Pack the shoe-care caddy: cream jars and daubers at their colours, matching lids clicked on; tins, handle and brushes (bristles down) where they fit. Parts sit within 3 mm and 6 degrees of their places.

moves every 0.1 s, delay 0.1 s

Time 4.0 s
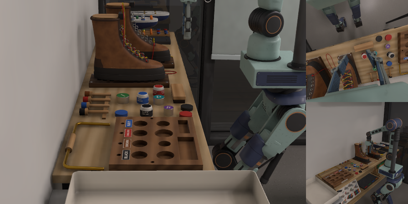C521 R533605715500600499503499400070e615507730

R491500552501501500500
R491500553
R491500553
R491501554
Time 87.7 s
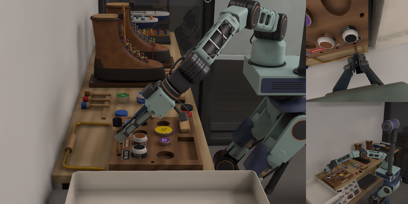C521 R480645561430571500501501400010e573571633

hold
hold
R501501500
R501503500
R501505500
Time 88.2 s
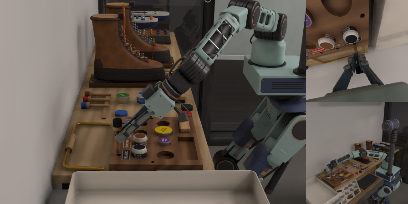C521 R480646561430572500501501400010e573571633

R501505500
R501505500
R500505500
R500505500
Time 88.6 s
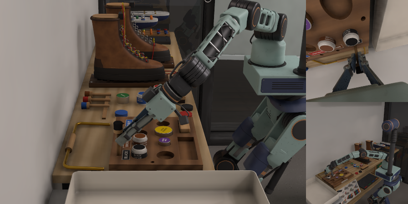C521 R480648561430572500501501400010e573571632

R500505500
R500504500
R500505500
R500505500
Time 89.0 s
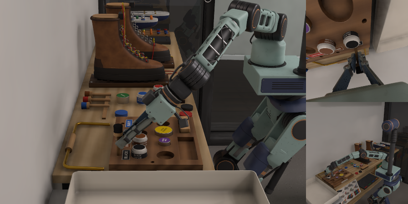C521 R480650561430572500501501400010e573573632

R500505500
hold
R500502500
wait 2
R500501500500500500523
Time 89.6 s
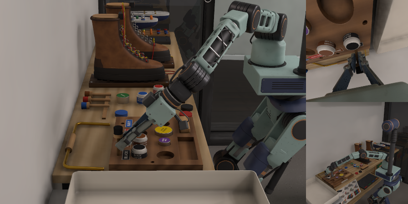C521 R480651561430571500501501400010e573573632

R500500500
R504496500
R511489500
R523483500
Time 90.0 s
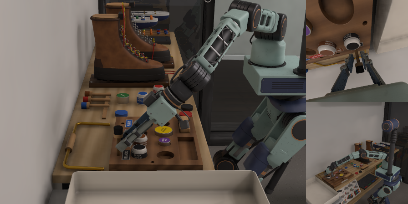C521 R482650561430571500501501400033e574572632

R531481503500500500493e517466506
R523486520500500498500
R507495538500500495500
R494500550500500493500
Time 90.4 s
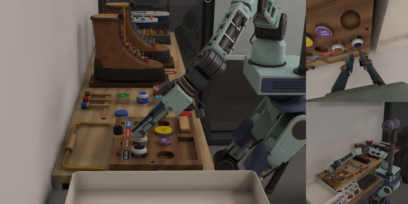C521 R492644567431572499502501400026e580558635

R488501552501500492500
R485501552501500492500
R484501551500500493500
R484500552500501493500
